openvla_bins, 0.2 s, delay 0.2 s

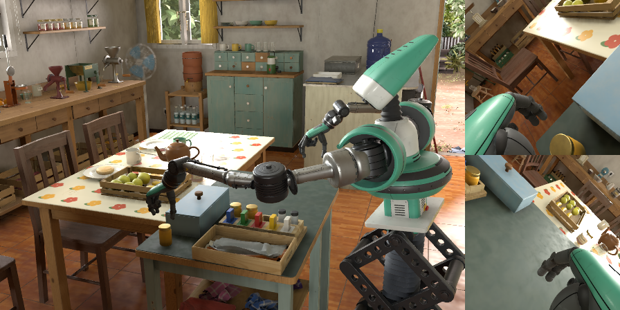R 339 -2 2032, 2 95 30, -98 -4 18, 62, tips 15 9 124, 24 85 126, 6 85 126, -10 40 66, -21 39 60. L -237 201 1678, 3 96 30, 82 15 -56, 64, tips 15 -8 125, 24 -86 125, 6 -87 125, -10 -40 66, -21 -39 60. Base. Camera 1594, -2 -96 -29

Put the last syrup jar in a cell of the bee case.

128 128 128 128 128 128 164 128 128 128 128 128 128 128 128 128 128 128 128 128 128 128 129 139 132 128 128 128 151 129 123 128 127 132 128 128 130 128 128 128 128 128 128 128 128 128 128
